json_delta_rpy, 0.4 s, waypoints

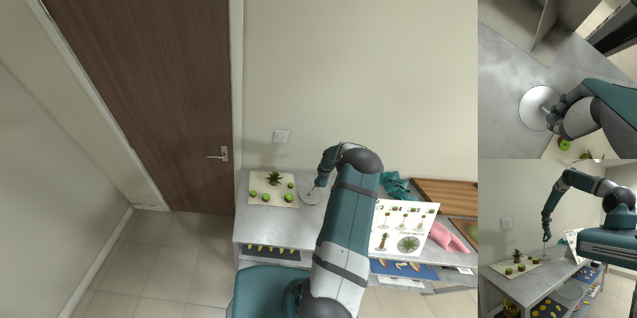R 650 -219 169, 60 -9 -79, -79 11 -61, 0, tips 14 41 123, 22 49 123, 5 48 123. Base. Camera 23 181 919, 71 8 -70, 11 -99 0

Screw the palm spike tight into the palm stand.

{"arm": {"position": {"x": -3.8, "y": 0.5, "z": -1.1}, "rotation": {"roll": 0.0, "pitch": 0.3, "yaw": -0.1}, "grip": 0.28, "thumb": {"thumb_x": 0.8, "thumb_y": -16.1, "thumb_z": 1.4}, "index": {"index_x": 2.0, "index_y": 19.9, "index_z": 2.6}, "middle": {"middle_x": 1.5, "middle_y": 21.8, "middle_z": 3.2}}, "base": {"forward": 0.0, "left": 0.0, "turn_left": 0.1}}
